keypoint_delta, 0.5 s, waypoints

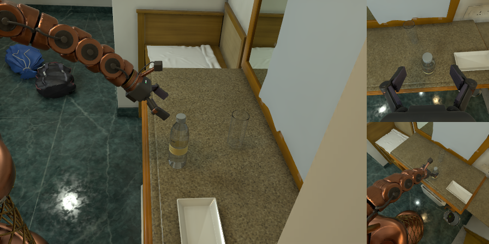R -6 636 868, 75 66 5, 7 0 -100, 96. Camera 889, 4 62 78, 100 -7 0

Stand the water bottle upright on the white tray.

R506506499503497490503497516
